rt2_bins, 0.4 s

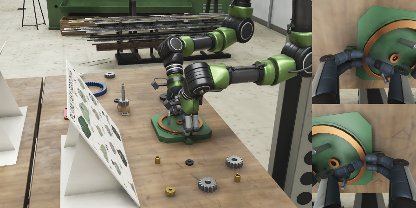R 390 58 24, 0 4 -100, 13 -99 -4, 2, tips 0 -9 129, 12 11 130, -12 11 130. L 369 200 23, 1 -6 -100, 14 -99 6, 2, tips 0 10 128, 12 -10 130, -12 -9 130. Base. Camera 566 1309 622, -8 -91 -41, -100 8 0

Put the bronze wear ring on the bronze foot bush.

0 128 127 127 128 128 128 229 128 115 132 128 142 133 128 141 133 128 128 128 128 128 128 228 128 141 133 128 115 133 128 114 134 128 128 128
